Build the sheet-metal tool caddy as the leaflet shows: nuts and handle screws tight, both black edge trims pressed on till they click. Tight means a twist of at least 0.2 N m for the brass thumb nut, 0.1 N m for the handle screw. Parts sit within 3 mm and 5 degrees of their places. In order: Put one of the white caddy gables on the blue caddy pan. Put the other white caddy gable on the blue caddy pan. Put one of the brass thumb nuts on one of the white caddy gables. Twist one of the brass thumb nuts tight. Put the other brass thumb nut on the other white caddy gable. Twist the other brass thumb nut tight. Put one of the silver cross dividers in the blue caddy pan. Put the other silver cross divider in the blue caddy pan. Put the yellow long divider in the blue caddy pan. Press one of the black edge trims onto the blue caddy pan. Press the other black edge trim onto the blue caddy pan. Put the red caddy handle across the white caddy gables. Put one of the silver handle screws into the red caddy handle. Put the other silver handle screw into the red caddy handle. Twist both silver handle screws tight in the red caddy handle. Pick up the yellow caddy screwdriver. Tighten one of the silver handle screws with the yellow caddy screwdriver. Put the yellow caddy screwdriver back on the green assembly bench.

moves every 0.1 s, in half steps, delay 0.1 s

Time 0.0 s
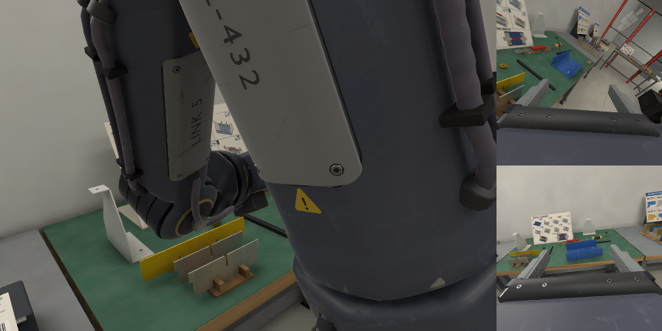C518 R632529394437507577578502563110e641487286 L505543376549522584583460462110e491467284

hold
R500494500 L500494500e500494500
R500480500e500480500 L500480500e500480500
R500464500e498466499 L500464500e501466498
R500454500e496458499 L500454500e503458497
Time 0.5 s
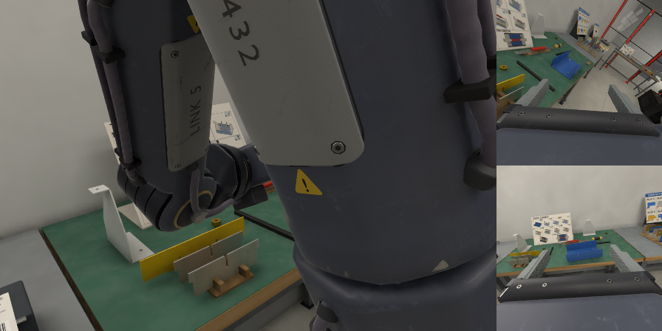C518 R632525394437507577578502563110e640483286 L505539376549522584583460462110e492463283

R500454500e498458499 L500456500e501458498
R500464500e504460501 L500464500e496460507
R500482500e506476502 L498482499e496476507
hold
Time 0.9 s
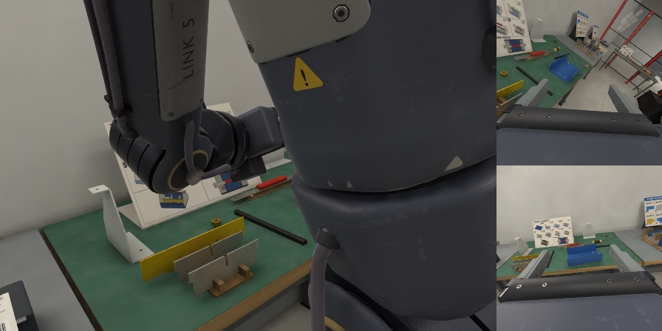C518 R632517394437507577578502563110e641475286 L505531376549522584583460462110e491455284

hold
hold
hold
hold
B502498501
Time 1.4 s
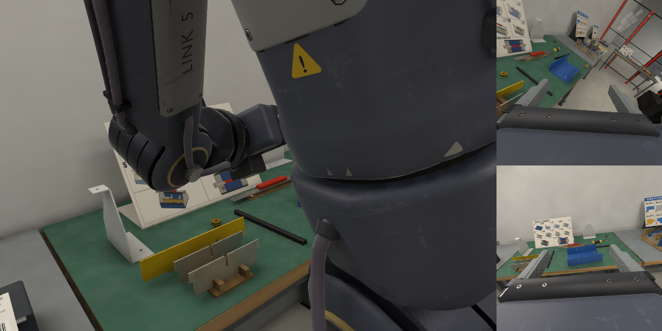C518 R632517394437507577578502563110e641476286 L505532376549522584583460462110e491455284

B506493502
B511486504
R501502504 B516480507
B520474509
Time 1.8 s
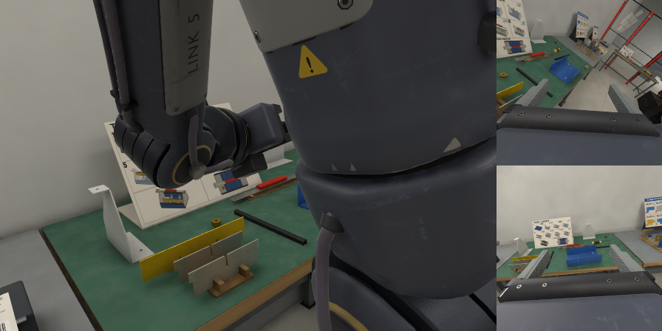C518 R633517399436507577577502564110e644476293 L506532380548522585584460463110e494455289

B525468510
B530463512
B534459514
B536455515
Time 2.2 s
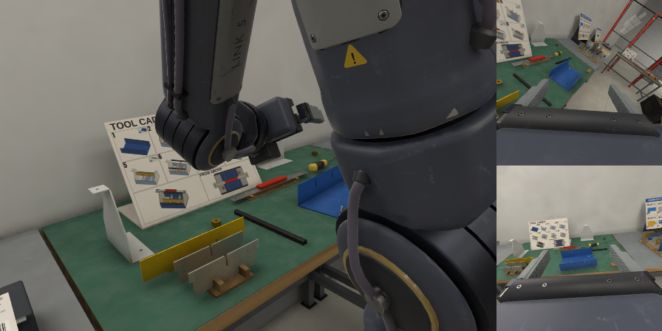C518 R637517418434507575575502566110e652476314 L511532395545522586585460466110e503455305

B540451516
B542448517
B543447517
B544446518
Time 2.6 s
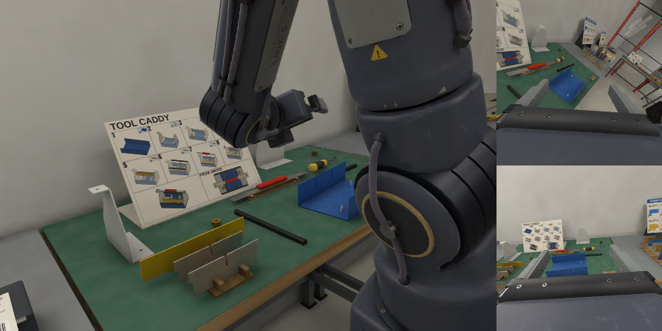C518 R642517447430507571571502570110e662476345 L517532418541522588587460470110e514455328

B544446518
B544446518
B543447517
B541450516
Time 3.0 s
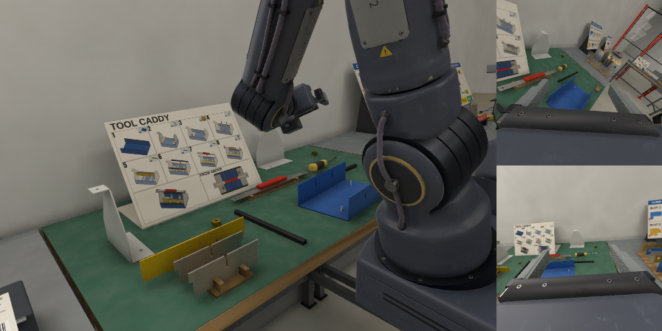C518 R646517479426507567567502574110e671476377 L523532443536523591588460475110e524455353

B539452516
B536456515
B532460513
B528465511
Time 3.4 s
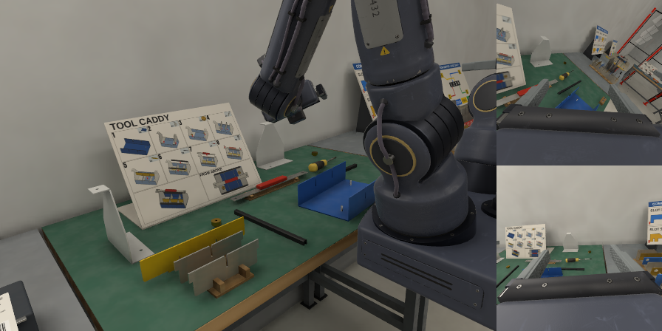C518 R648517507423507564564503577110e678476405 L526532465532523592589460479110e532455374

B523471510
B518477508
B514482506
B509490503
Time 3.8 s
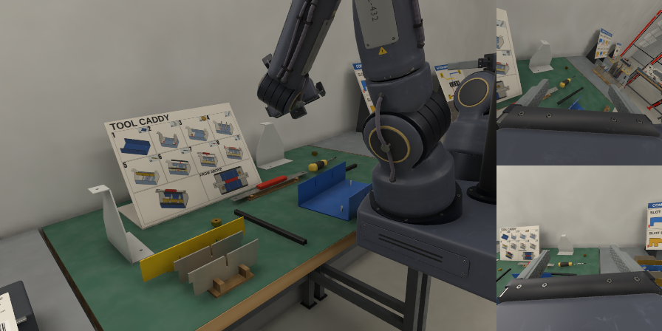C518 R648517523421507562562502579110e681476420 L528532478529523593590460481110e535455385

B504496501
hold
hold
hold
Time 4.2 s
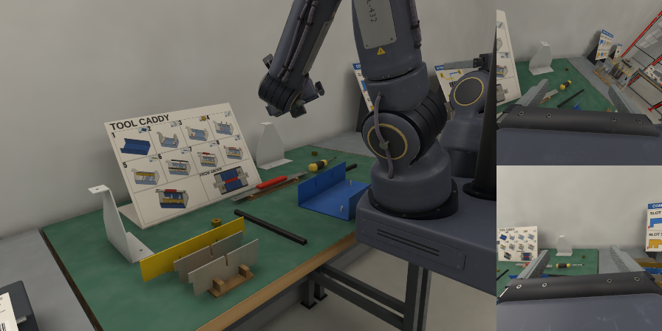C518 R648517525421507561562502579110e681476422 L528532479529522593590460482110e536455387

hold
R489504503509498490460 L491502495499502512460
R478510506520496479460 L480506489499506529460
R466514512529496468460 L469508483499508543460
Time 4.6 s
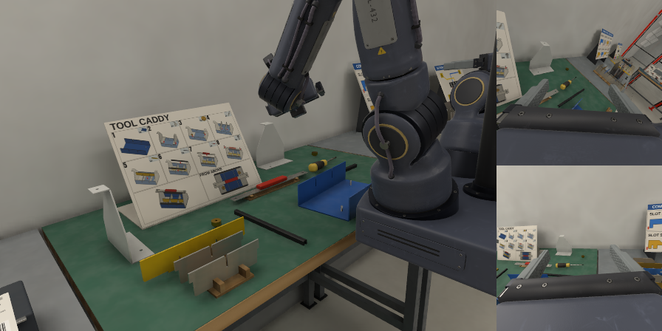C518 R646518526421508561561495579109e682477422 L527532479529525593592466481110e536455386

R457518515537494462464 L463510482499510551460
R450520516542494458500 L458512478497514557466
R450520516543494454500 L457512476496516561500
R451518514542492453500 L457512476496516561500
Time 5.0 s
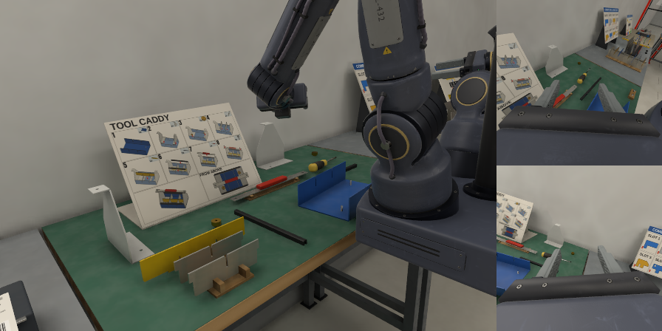C518 R637522529422515561550456575066e688481423 L519534475525536590596504472066e539455383

R449520513543488454500 L455512475494518561500
R451518514543488456500 L456510478493520556500
R448518515541488455500 L456508478493522558500
R448518515541486455500 L455510475493524558500
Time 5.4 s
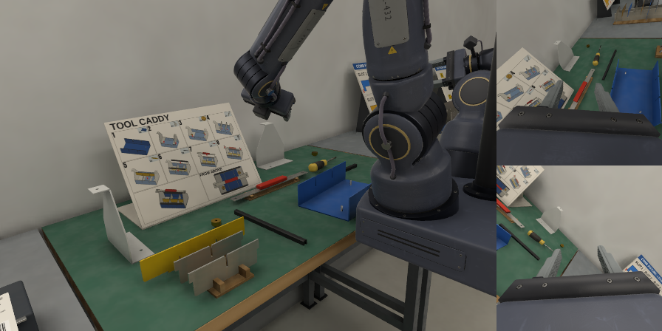C518 R626526532423523560522421558066e698486430 L509537470518549585580544458058e540455381

R449518513541484455500 L455510475491526556500
R449518513541484455500 L457510476489528555500
R449516513541482455500 L457508476490528553500
R447516513541480455500 L455506475489528555500
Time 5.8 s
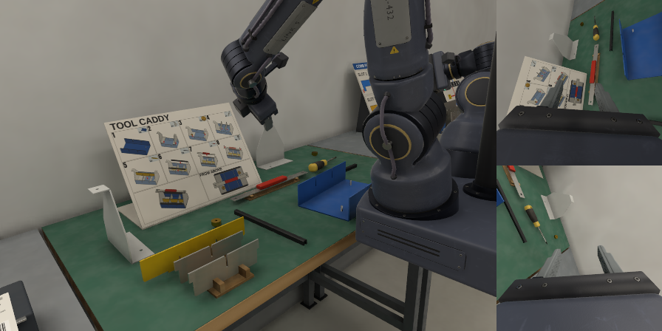C518 R614530536426531559485406531066e705486447 L499539464511560579544568442058e540455381

R449516511539482457500 L457508476488530553500
R447516511541480455500 L455508475486532552500
R447514513541478457500 L455508475485534550500
R449514513539476457500 L455508475485534550500
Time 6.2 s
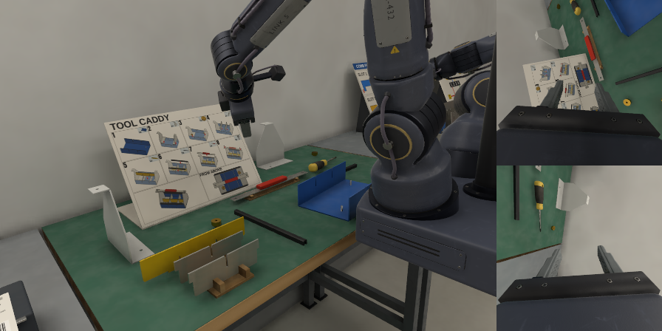C518 R603534539428538558451413497066e703479466 L489541459503570572500572430058e540455382

R449514511537476456500 L457506474483534547500
R449514513539474457500 L455506474481536547500
R451514514538474458500 L455508474482538545500
R449514513536472458500 L455508474480540544500
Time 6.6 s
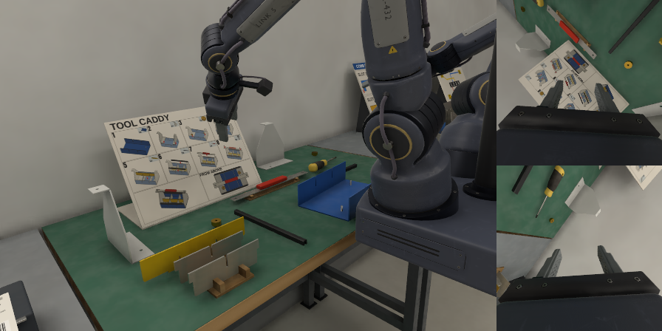C518 R591537542431545557430439464066e688467479 L479542454495578563456555429058e538455383

R449514513536470458500 L455506474480540544500
R451512514536470458500 L457506474478540542500
R451512512534470459500 L458506472476540541500
R451514514534468459500 L456504472475542541500
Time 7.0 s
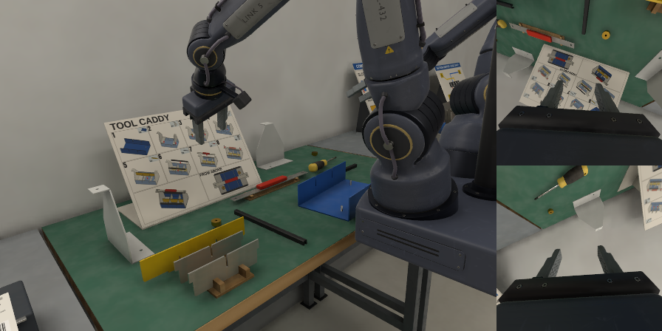C518 R580540546435552555427477436066e666456484 L469544449486584553422524442058e536455385

R451514514534466459500 L457506474473542538500
R450512516534466459500 L457506474474542536500
R452512516533466461500 L457506474472542534500
R452512516534464459500 L458504472470544533500
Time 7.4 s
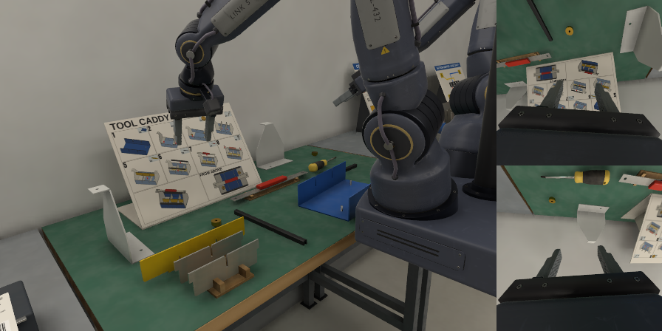C518 R568543549439559553445516418066e646452485 L459546443477588543405490469058e533456388

R452512516532464459500 L458506472468544533500
R452512516531462461500 L458506472469544531500
R454512517529460462500 L458506472467544529500
R456512517528460464500 L459506475466544526500
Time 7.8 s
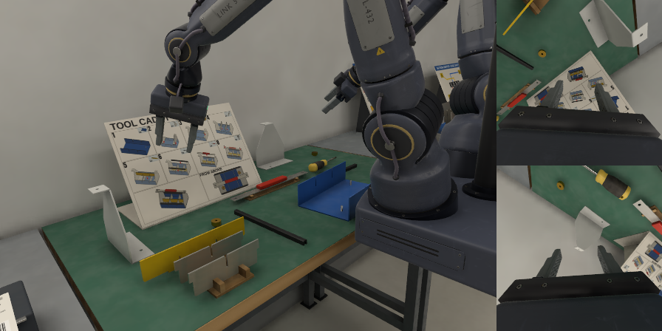C518 R557546553444566550481549415066e630453487 L449547437468589531407464508058e529457391

R456512519529460462500 L459506475466544526500
R454512519529460462500 L459508475464544526500
R453510521526458464500 L459508475463544523500
R455510521524456465500 L463508476464540519500
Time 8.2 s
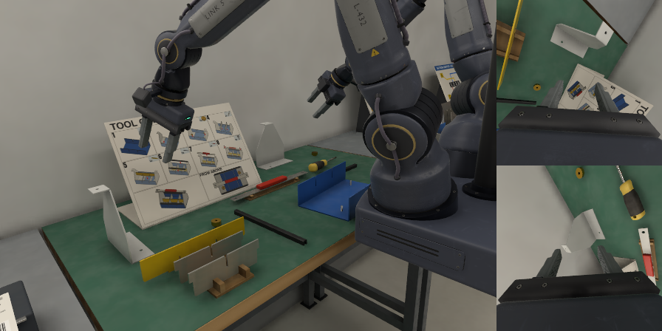C518 R547549558449571548523565428066e621456493 L439549432459589520425455548058e525458394

R456512524526454464500e470524542 L465506476466538520500
R457512522526456464500 L472504482473530516500
R455512521524454465500 L481502487481520509500
R456512524523454467500 L492500492490510506500
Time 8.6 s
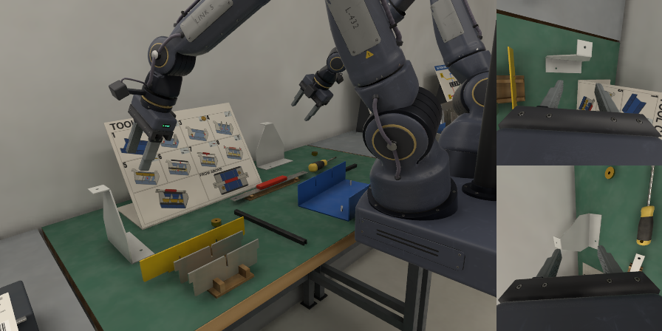C518 R536552563454577545563564455066e615462503 L432551428452587511447461575058e522460396

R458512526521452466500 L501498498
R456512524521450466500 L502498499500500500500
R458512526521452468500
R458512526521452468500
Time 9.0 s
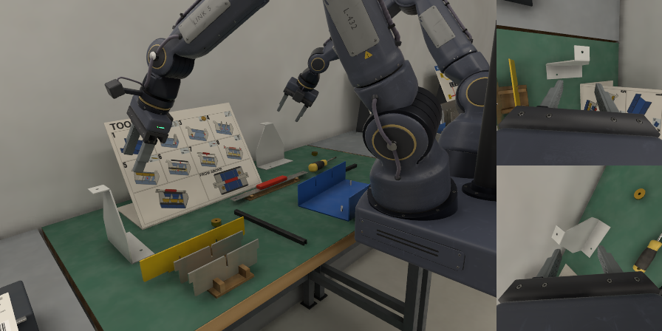C518 R526556569459582541588547493066e610470513 L431551427451587510449463578058e522460396

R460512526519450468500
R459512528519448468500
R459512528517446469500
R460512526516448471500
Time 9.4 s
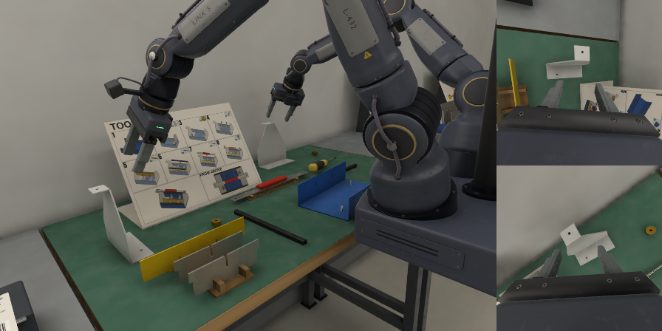C518 R517558575465586538592523533066e602482521 L431551427451587510449463578058e522460396

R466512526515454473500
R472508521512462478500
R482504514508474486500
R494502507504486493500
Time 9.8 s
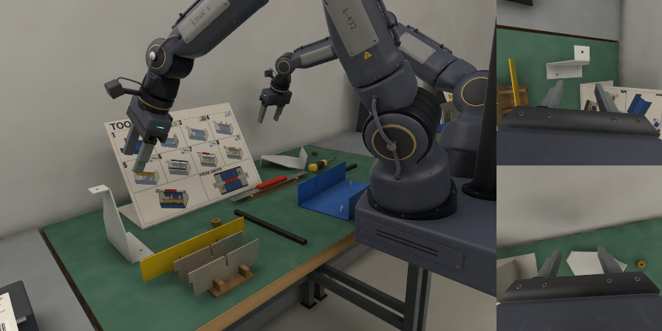C518 R509561581470589535579502561066e595492525 L431551427451587510449463578058e522460396

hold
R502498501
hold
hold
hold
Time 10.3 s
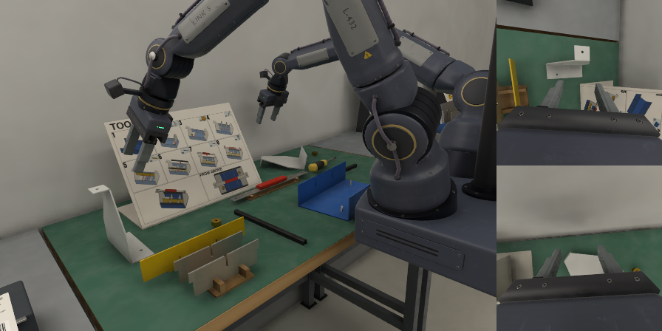C518 R509561581471589535576500564066e594493525 L431551427451587510449463578058e522460396

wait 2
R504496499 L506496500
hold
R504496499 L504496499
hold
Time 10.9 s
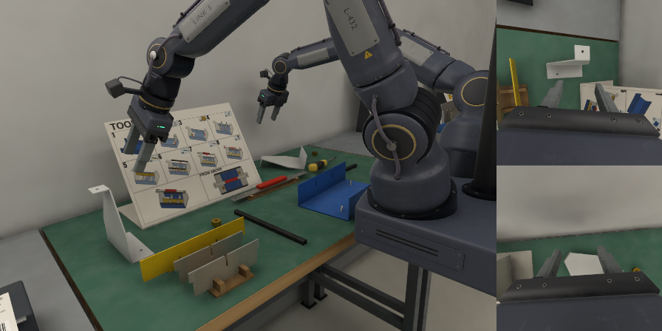C518 R509561581471589535576500564066e594493525 L431551427451587510449463578058e523459396

hold
R516496494497514505492
R531492485493528511500
R543488478487540517500
R554486475484550521500
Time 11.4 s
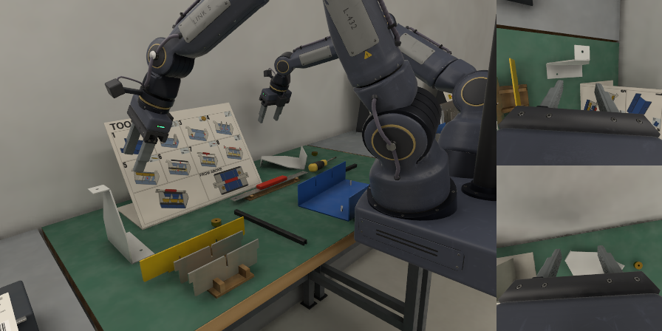C518 R513560579471589536585507553066e599486523 L431551427451587510449463578058e523459396

R561486475482556522500
R560486470481556524500
R560486470481558524500
R561488473481558524500
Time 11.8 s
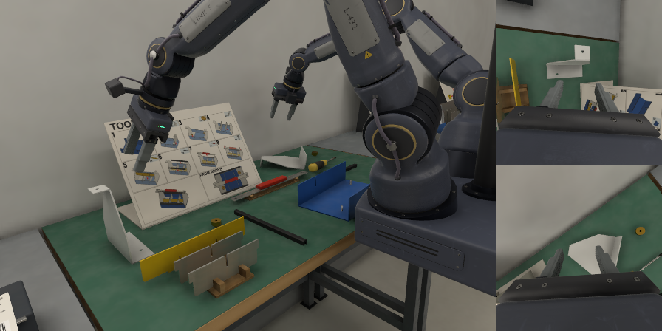C518 R525557573470588537595528512058e609474517 L431551427451587510449463578058e522459396

R561488473479556523500
R562488471479556523500
R562488471481558524500
R562488471481558524500e530464458
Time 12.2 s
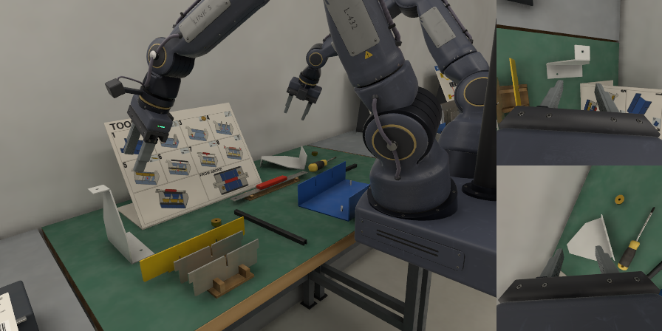C518 R538555567469588537584544467058e617465509 L431551427451587510449463578058e522459396

R562488471479558523500
R562490471479558523500
R561492473481556524500
R562492471481558526500
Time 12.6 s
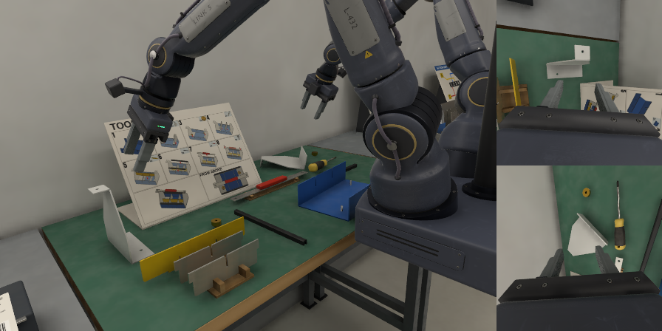C518 R551553561470587538552549430058e625458501 L431551427451587510449463578058e522459396

R564492471481558526500
R562494471481556524500
R559496472481554524500
R557498474482552522500
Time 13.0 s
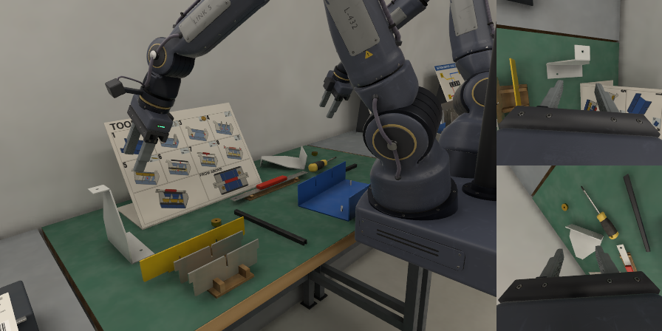C518 R564551554469587539507543410058e635454493 L431551427451587510449463578058e522459396

R544498481485540517500
R531500485491528512500
R517500492494516507500
hold
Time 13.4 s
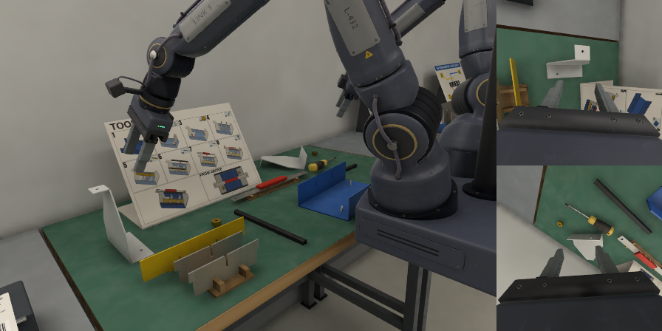C518 R572551550469586540477534409058e640453489 L431551427451587510449463578058e522459396

R502498499500500500500
hold
hold
B500500501
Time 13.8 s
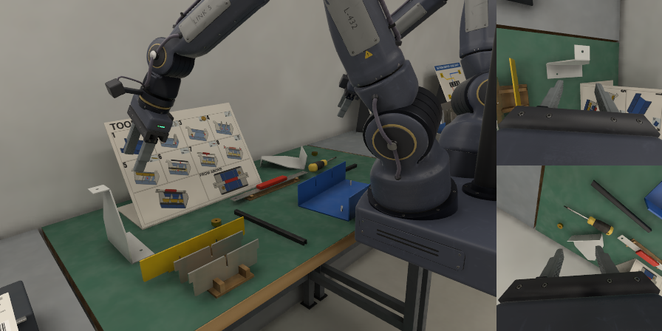C518 R573551550469587540476533409058e641453489 L431551427451587510449463578058e522459396

B500502510
B501506527
B501510544
B501512555
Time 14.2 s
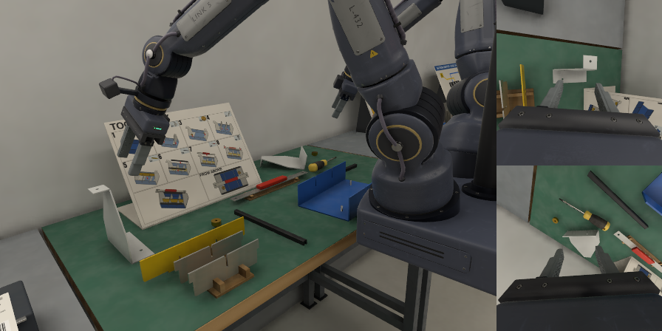C518 R561551546466587537483533407058e633453490 L430551412451587506443463574058e523459388

B500513560
B500513560
B500511549
B501508536
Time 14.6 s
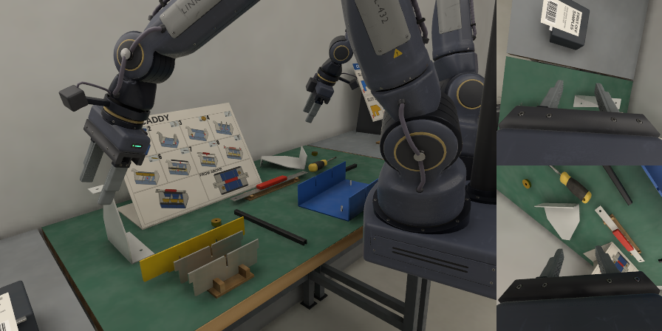C518 R536551531461587531499533406058e617453490 L429551378450587498432463563058e526459370

B501503517
hold
hold
hold
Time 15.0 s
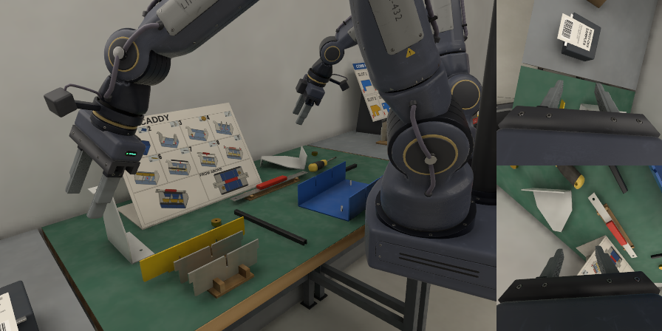C518 R533551529460587530502533406058e615453490 L430551373450587496430463561058e526459367

hold
hold
hold
R492516514495502495503
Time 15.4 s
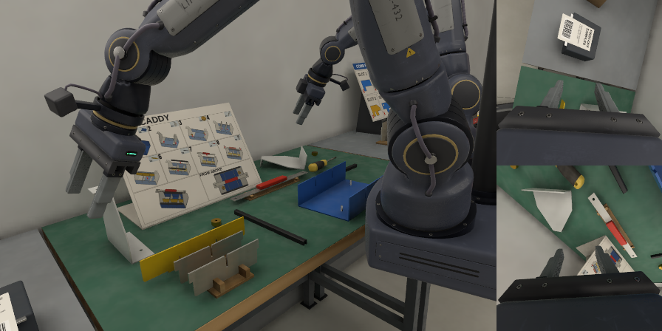C518 R532551529460587530502533406058e615453489 L430551372450587496430463561058e526459367

R479536532492502490500
R465554555488504484500
R453560568484504481500
R449560575482504481500
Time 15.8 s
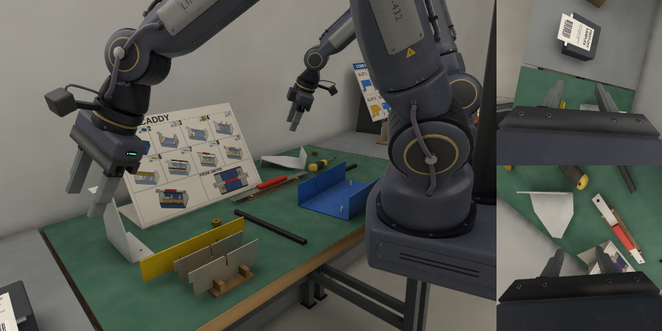C518 R525562540471593522503524403061e597459498 L430551372450587496430463561058e526459367

R446558579482506481500
R443558582483506479500
R443558580483504479500
R449556573485506479500
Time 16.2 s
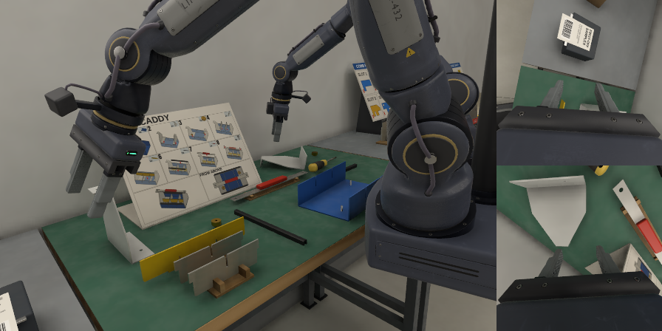C518 R512575558487599509502510400061e576478513 L430551372450587496430463561058e526459367

R458552565488506482500
R466544551491504487500
R473538538492502490500
R484520521495502495500
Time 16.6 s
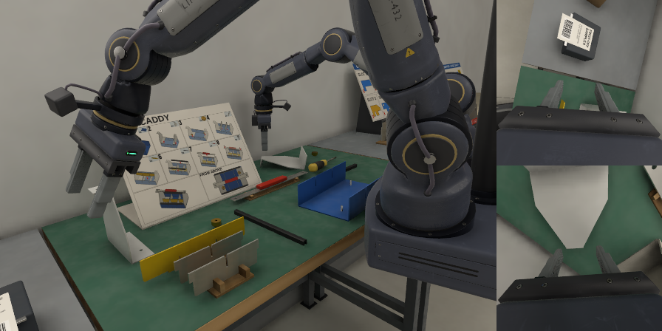C518 R505586569499600500499500400061e563503521 L430551372450587496430463561058e527459367

R496506507
R501498502502500501500
hold
hold
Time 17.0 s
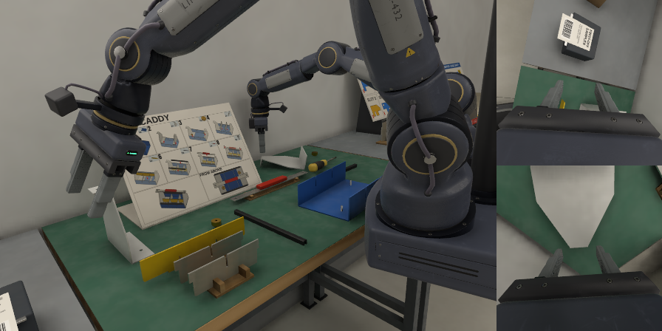C518 R504587570500600500499500400061e562506522 L430551372450587496430463561058e527459367

hold
R496518501500500500492
R489538501
R490548499500502500500
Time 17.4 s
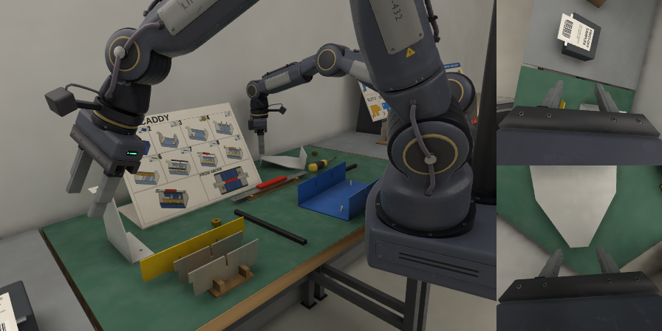C518 R502591571500600500499500400053e560511522 L430551372450587496430463561058e527459367

R494540500
R500536500
R502532499
R502518499
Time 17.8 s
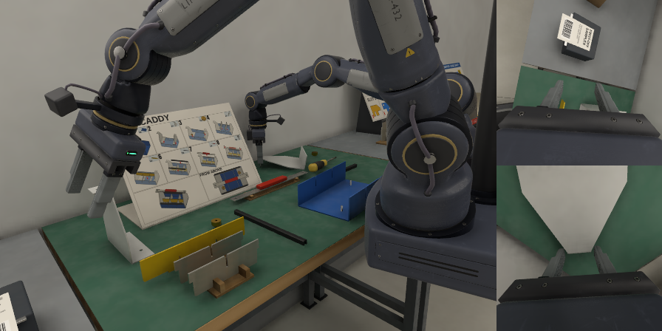C518 R501600571500600500498500400053e559516523 L430551372450587496430463561058e527459367

hold
hold
R502498499500500500460
R502498499500500500460
R502498501500500500460
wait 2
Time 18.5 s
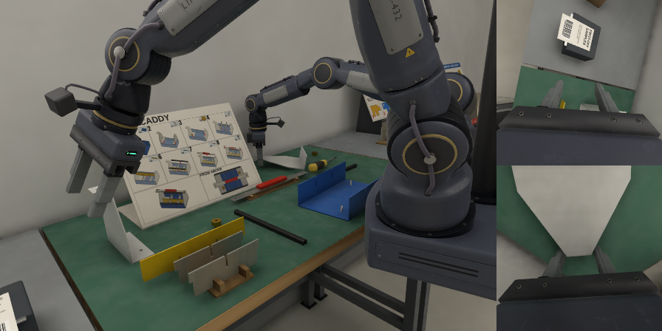C518 R501600571500600500498500400046e558517523 L430551372450587496430463561058e527459367

R504500499499500502460
hold
R502500499
hold
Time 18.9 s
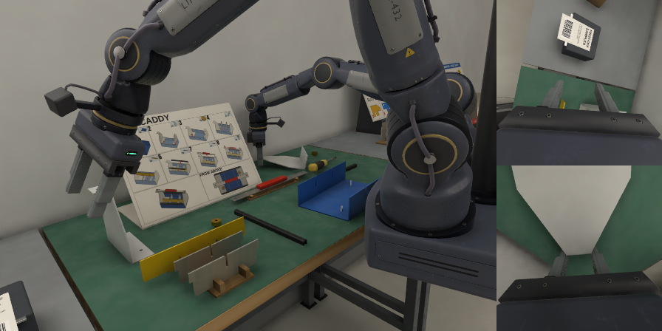C518 R501600571500600500498500400040e559517523 L430551372450587496430463561058e527459367

hold
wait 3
R502474499
R502448499
R504428499502500509500
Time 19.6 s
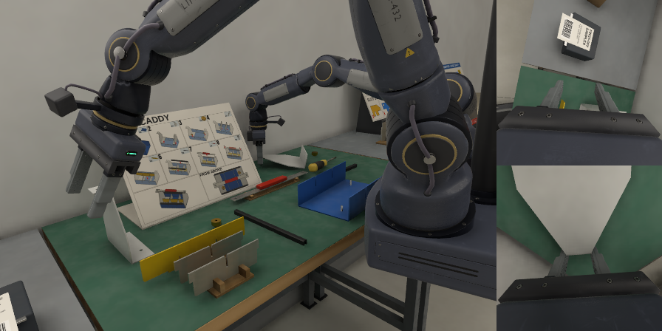C518 R501595571499600500498500400040e560513523 L430551372450587496430463561058e527459367

R504424499501500521500
R506418502500500537500
R508416502499500551500
R512412503499498560500
